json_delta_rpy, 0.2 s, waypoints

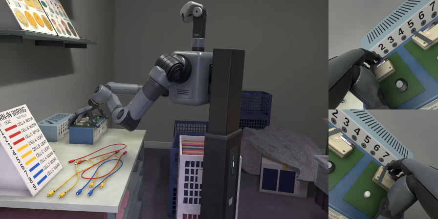R 760 -68 899, 0 -2 -100, 87 50 -1, 96, tips 16 -35 109, 30 118 118, 6 113 122, -19 113 118. L 630 163 901, 1 -1 -100, -87 -49 -1, 96, tips 17 35 109, 30 -117 118, 6 -113 121, -19 -114 118. Base. Camera -675 1522 1307, 50 -85 -16, -86 -51 4

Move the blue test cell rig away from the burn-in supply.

{"right": {"position": {"x": 1.9, "y": 0.4, "z": -12.2}, "rotation": {"roll": 0.8, "pitch": -0.2, "yaw": -0.8}, "thumb": {"thumb_x": 0.1, "thumb_y": 10.6, "thumb_z": 7.5}, "index": {"index_x": -0.2, "index_y": -7.9, "index_z": 3.1}, "middle": {"middle_x": 0.0, "middle_y": 0.5, "middle_z": -1.1}, "ring": {"ring_x": 0.0, "ring_y": -2.0, "ring_z": 0.3}}, "left": {"position": {"x": 2.0, "y": 0.9, "z": -6.5}, "rotation": {"roll": 0.4, "pitch": -0.1, "yaw": -0.2}, "thumb": {"thumb_x": 0.0, "thumb_y": -11.7, "thumb_z": 7.2}, "index": {"index_x": -0.1, "index_y": 2.5, "index_z": 0.0}, "middle": {"middle_x": 0.0, "middle_y": -1.7, "middle_z": -2.6}, "ring": {"ring_x": -0.1, "ring_y": -0.8, "ring_z": -1.3}}, "base": {"forward": 0.1, "left": 0.0, "turn_left": 0.0}}
